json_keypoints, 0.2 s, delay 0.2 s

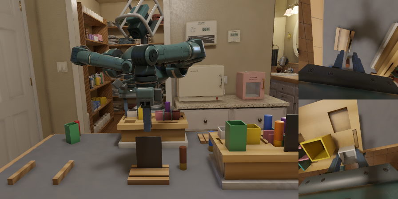R 357 110 124, -1 0 -100, 42 -91 0, 43. L 612 331 164, 0 0 -100, -91 -41 1, 26. Base. Camera 1169 648 365, -86 -48 -18, -48 88 -4
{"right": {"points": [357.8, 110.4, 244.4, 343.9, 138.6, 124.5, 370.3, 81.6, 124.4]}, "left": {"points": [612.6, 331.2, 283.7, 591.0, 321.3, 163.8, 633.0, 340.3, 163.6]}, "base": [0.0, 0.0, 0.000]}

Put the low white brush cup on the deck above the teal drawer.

{"right": {"points": [358.3, 111.4, 242.8, 341.7, 143.8, 122.6, 372.8, 76.8, 123.0]}, "left": {"points": [612.6, 331.0, 283.8, 591.1, 321.1, 163.9, 633.0, 340.2, 163.7]}, "base": [0.0, 0.0, 0.001]}
